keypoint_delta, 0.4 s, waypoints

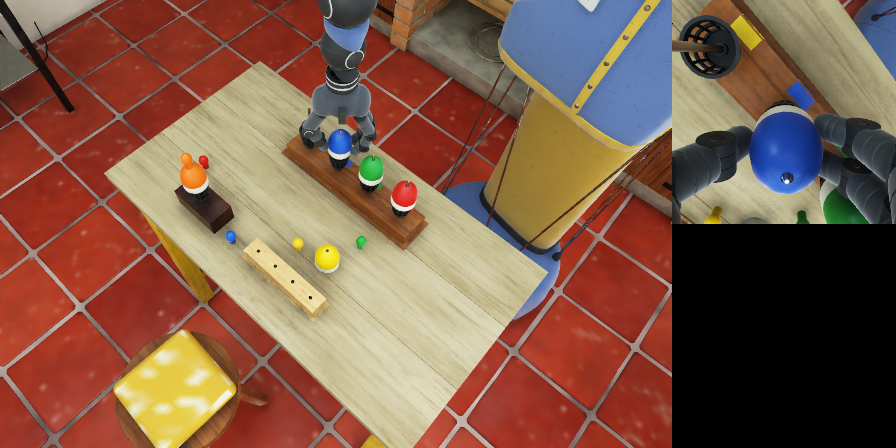R 27 861 654, 1 100 0, 100 -1 5, 43, tips 0 -33 176, 15 31 178, -15 32 178. Base. Camera 992, 2 88 47, 100 -2 0

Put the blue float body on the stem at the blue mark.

R500509501505501500496501500t500499500i500501500m500501500
